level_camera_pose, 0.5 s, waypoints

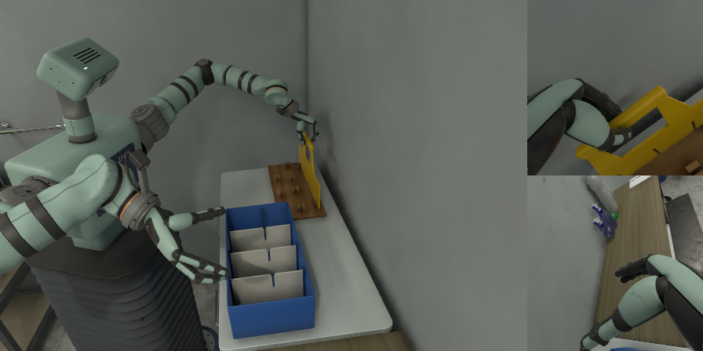R -90 348 402, 93 28 23, 7 49 -87, 81, tips 13 -10 103, 18 89 104, 3 90 105. L 120 522 1100, 2 98 -21, -100 0 -10, 9, tips 13 -27 104, 17 -49 105, 4 -49 106. Base. Camera 715, -4 51 86, 100 7 0
R477587350593528523507549413081t500500500i500500500m500500500 L530631525502598479400500490009t500500500i500500500m500500500 B500500500

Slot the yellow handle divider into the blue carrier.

L530626525502598479400500490000t501487496i500508497m500506498
